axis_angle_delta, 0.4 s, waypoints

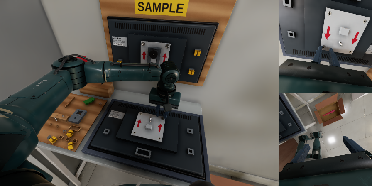R 305 -325 317, 0 0 -100, 0 -100 0, 110. L 480 96 87, -1 0 -100, -11 99 0, 22. Base. Head 24 41. Camera 106 34 530, 69 31 -66, 41 -91 0

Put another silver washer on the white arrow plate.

right position: 0.0 0.0 0.0
left position: 0.1 9.6 1.8; rotation: 0.02 -0.94 -0.34 0.1
